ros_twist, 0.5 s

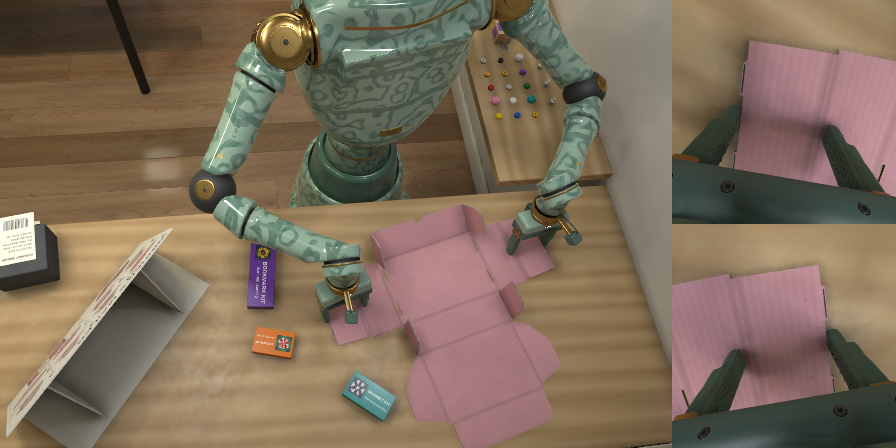R 506 -237 16, 19 4 -98, 8 -100 -3, 81. L 495 232 17, 19 -4 -98, -3 -100 4, 81. Base. Camera 815 -451 1243, -38 20 -91, 33 94 7

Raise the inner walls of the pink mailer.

right_twist: {linear: {x: 0.007, y: 0.004, z: 0.050}, angular: {x: 0.09, y: -0.16, z: -0.24}}
right_gripper: {position: 0.079}
left_twist: {linear: {x: 0.008, y: -0.003, z: 0.049}, angular: {x: -0.08, y: -0.16, z: 0.24}}
left_gripper: {position: 0.079}
cmd_vel: {linear: {x: 0.000, y: 0.000}, angular: {z: 0.000}}
